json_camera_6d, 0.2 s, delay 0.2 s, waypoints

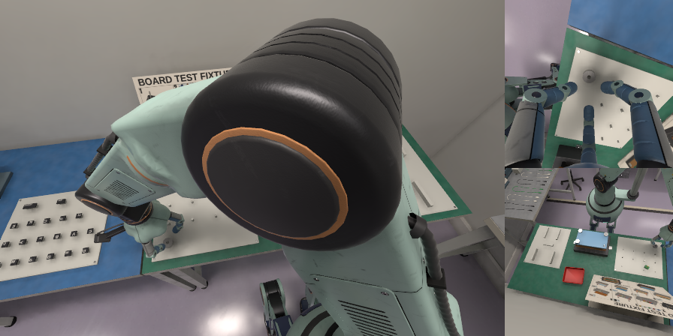R -229 173 565, 0 56 83, 3 -83 56, 42, tips 0 -29 146, 25 14 147, -25 14 146. Base. Head -10 56. Camera 643, 0 -56 -83
{"arm": {"position": [-0.229, 0.173, 0.565], "rotation": [-1.000, -0.020, 0.015, 0.025, -0.827, 0.562], "gripper": 0.042, "thumb": [0.000, -0.029, 0.146], "index": [0.025, 0.014, 0.147], "middle": [-0.025, 0.014, 0.146]}, "base": [0.000, 0.000, 0.000], "head": [-0.175, 0.976]}

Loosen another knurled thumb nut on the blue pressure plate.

{"arm": {"position": [-0.189, 0.141, 0.534], "rotation": [-0.914, -0.331, 0.236, 0.406, -0.757, 0.512], "gripper": 0.042, "thumb": [0.000, -0.029, 0.147], "index": [0.025, 0.015, 0.147], "middle": [-0.025, 0.014, 0.147]}, "base": [-0.001, 0.000, 0.000], "head": [-0.174, 0.976]}
